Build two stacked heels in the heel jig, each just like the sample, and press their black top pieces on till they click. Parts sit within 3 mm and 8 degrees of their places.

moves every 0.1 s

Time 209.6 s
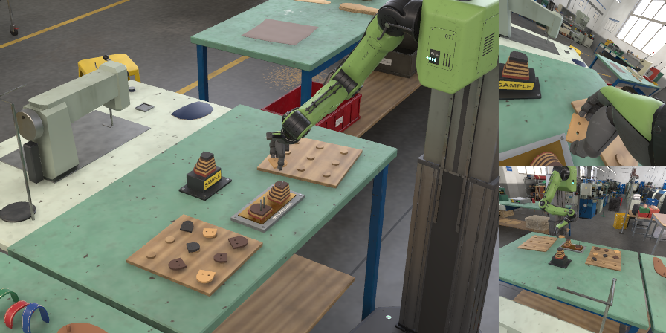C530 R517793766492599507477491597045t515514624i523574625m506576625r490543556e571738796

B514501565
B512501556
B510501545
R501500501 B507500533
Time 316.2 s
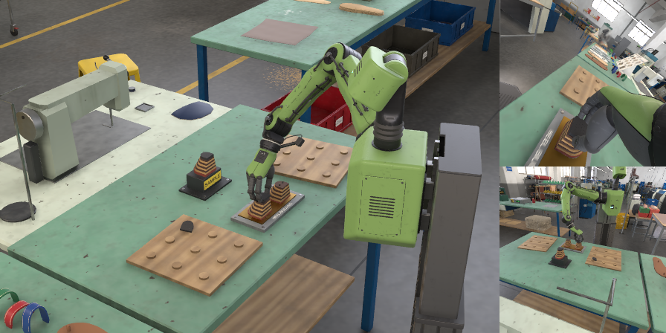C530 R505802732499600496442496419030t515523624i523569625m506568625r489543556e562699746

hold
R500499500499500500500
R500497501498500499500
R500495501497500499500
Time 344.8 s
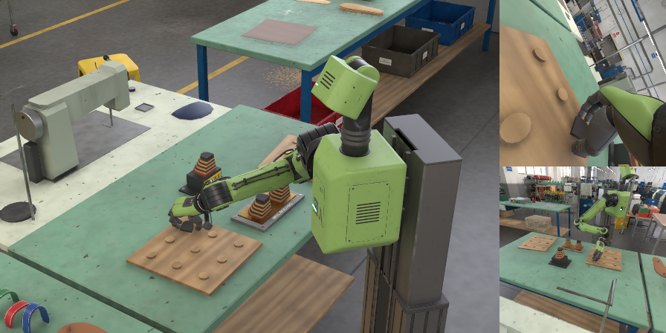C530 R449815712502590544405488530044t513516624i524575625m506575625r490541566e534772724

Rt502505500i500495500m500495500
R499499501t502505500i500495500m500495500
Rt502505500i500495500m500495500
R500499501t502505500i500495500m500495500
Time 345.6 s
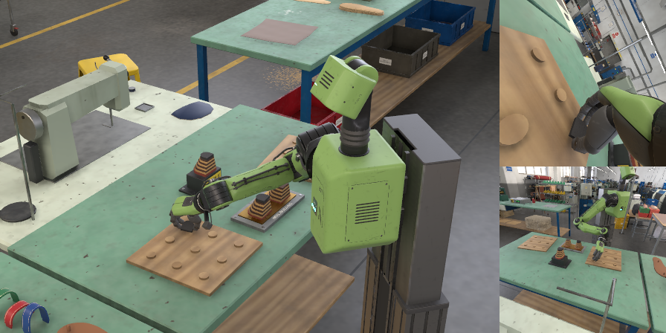C530 R449815712502590544405487530032t515521625i524568626m506568626r490541565e534771725

Rt501511498
Rt500507498r500500497
Rt500506499r500500497
hold
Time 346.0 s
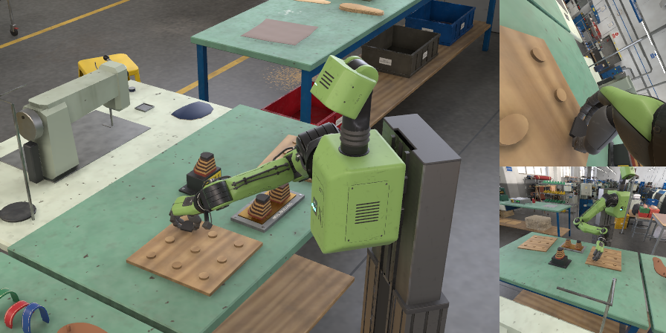C530 R449815712502590544406487530031t514522624i524568625m506568625r490541561e534771725

Rt500507499i500496500m500497499r500500497
hold
Rr500501497
hold
Rt501509498i499496499
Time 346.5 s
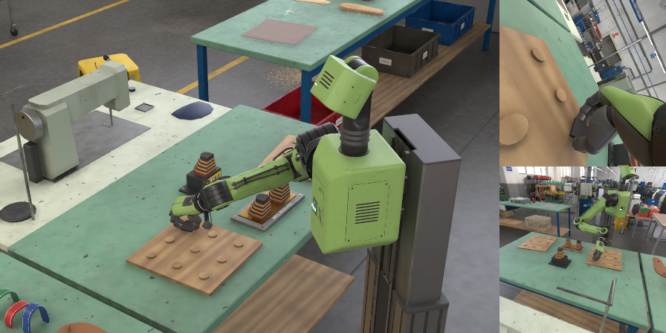C530 R449815712502590544406487530031t514522624i524568626m507568625r490541557e534771725

Rt501510498m500496499r500501499
R500499500t501511498i499494499m500495499
R500494499501500501500r500501499
R497488500502498502500
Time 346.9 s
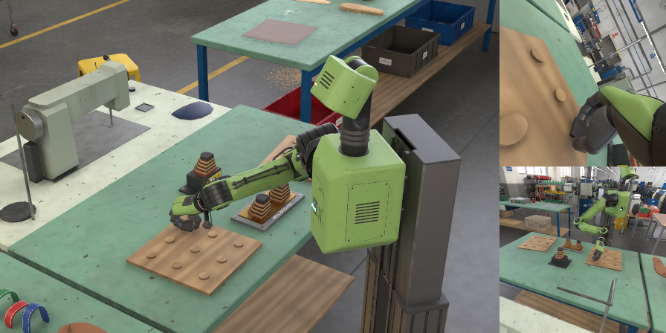C530 R449814712501590544406486530031t514522624i524568626m507568625r490543556e533770725

R483483506505489505500
R467480511507479508500
R460482509507472508500
R460486504505469506500t501513498i499493498m499494498
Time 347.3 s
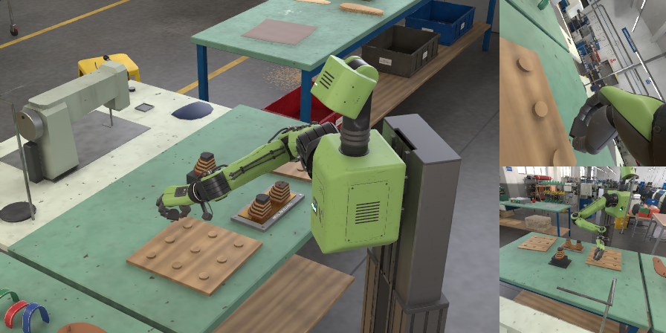C530 R436806716480585549403476502030t514522624i524568626m507568625r490543556e530755733

R465488498504467503500t501514497m499493498
R470489493503466501500t501515497i499492498
R475490488501466498500
R482491485500466496500
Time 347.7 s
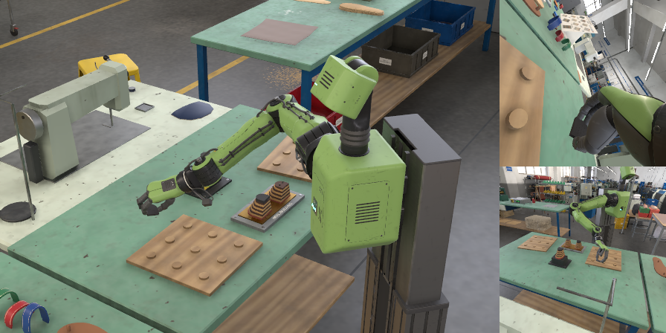C530 R422801713457582537414475455030t514523624i524567625m506567625r490543556e521733739

R489492483500467494500
R497492482499467492500
R504492481498468489500
R511492482498469487500
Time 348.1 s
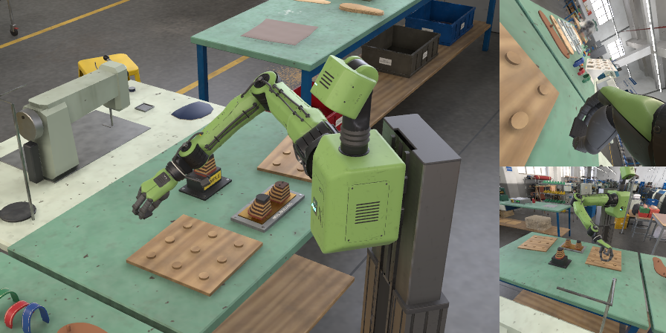C530 R420798704454588514443483419030t514523624i524567625m506567625r490543556e510715736

R517492483498470484500
R523493484498471482500
R528493485497473480500
R530492487497475480500
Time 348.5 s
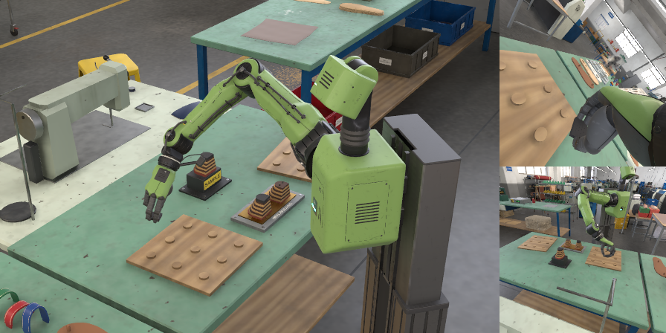C530 R430795697476597495479490403030t514523624i524567625m506567625r490543556e497703728

R525492490498481483500
R517494494499488488500
R509496497499494494500t501512498i499494499m500494498
R503498499500498498500t501510498m500496498
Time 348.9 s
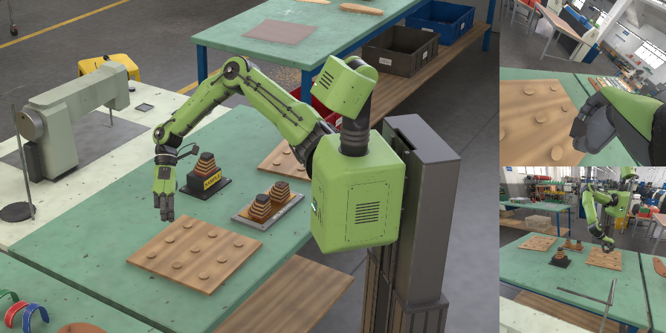C530 R438793694495599490498490401030t514523624i524567626m506567625r490543556e491700723

hold
R501500500i499495498
hold
B499500493
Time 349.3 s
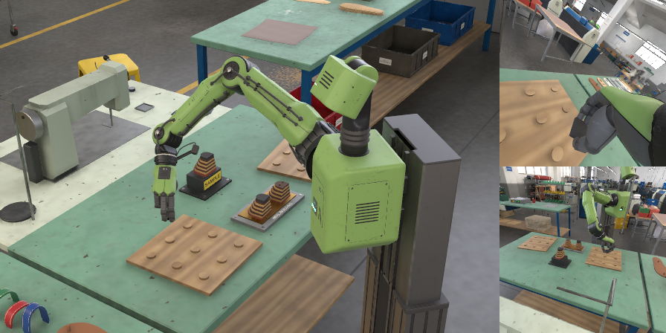C530 R438793694496599490498490401030t514522624i523568625m506567625r490543556e490700722

B497500481
R501500501 B495500467
B493500455
B491500444
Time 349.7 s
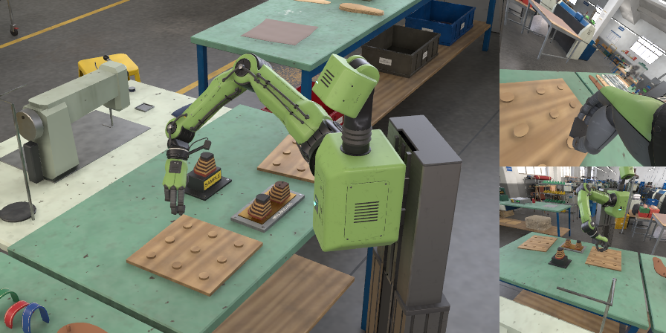C530 R447793705495599491490490401030t514522624i523568625m506568625r490543556e501700729

B490501436
R501499501 B489501429
B488501425
R501500500 B487501423
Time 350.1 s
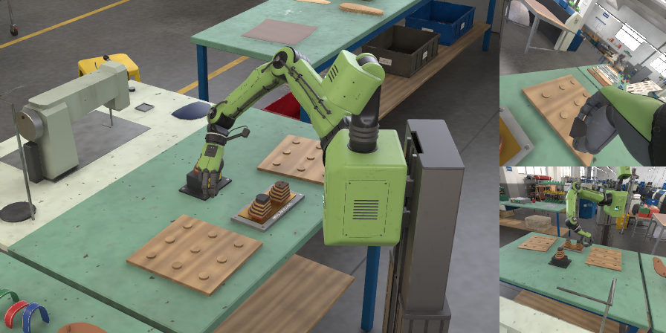C530 R472793729493599492470490405030t514522624i523568625m506568625r490543556e530700741

B488501423
B488501426
B489501432
B490501440
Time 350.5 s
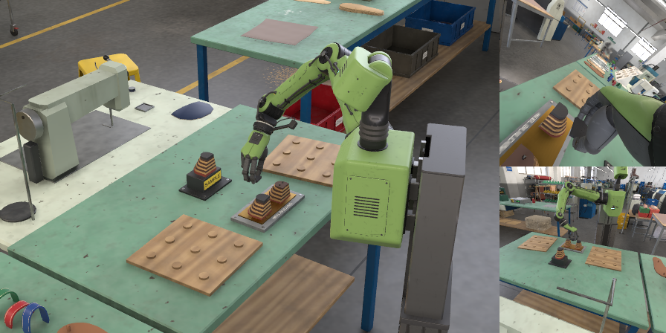C530 R503793747491599493450490414030t514522624i523568625m506568625r490543556e562700747

B492501450
R499499499 B494500462
B496500474
R498500499 B498500487
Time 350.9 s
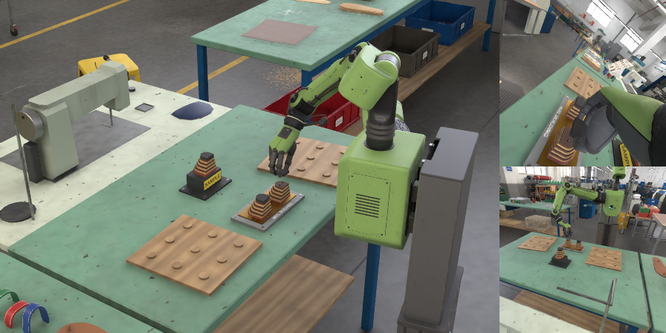C530 R522793755490599494440490421030t514522624i523568625m506568625r490543556e581700747

R498500498
hold
hold
hold
